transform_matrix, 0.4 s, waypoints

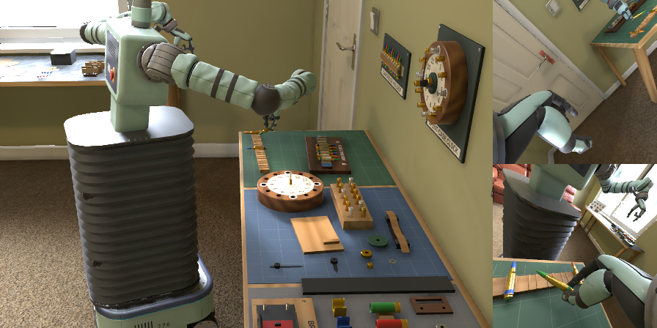R 442 -145 61, -23 -12 -96, -46 89 0, 2, tips 12 27 105, 13 48 106, 5 37 58. L 301 420 202, 0 1 -100, -94 34 0, 26, tips 13 -12 104, 13 -66 105, 5 -36 62. Base. Camera -285 -1783 753, 33 84 -42, 93 -37 -1
right matrix: -0.855 -0.463 -0.234 0.442 -0.447 0.887 -0.120 -0.145 0.263 0.002 -0.965 0.061; gripper: 0.002; thumb: 0.012 0.027 0.105; index: 0.013 0.048 0.106; middle: 0.005 0.037 0.058
left matrix: -0.338 -0.941 0.001 0.301 -0.941 0.338 0.006 0.420 -0.006 0.001 -1.000 0.202; gripper: 0.026; thumb: 0.013 -0.012 0.104; index: 0.013 -0.066 0.105; middle: 0.005 -0.036 0.062
base: 0.000 0.000 0.000

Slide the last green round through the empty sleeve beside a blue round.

right matrix: -0.468 -0.874 -0.127 0.458 -0.844 0.485 -0.227 -0.172 0.260 0.001 -0.966 0.065; gripper: 0.000; thumb: 0.013 0.033 0.103; index: 0.014 0.042 0.104
left matrix: -0.338 -0.941 0.002 0.301 -0.941 0.338 0.007 0.420 -0.007 0.001 -1.000 0.202; gripper: 0.027
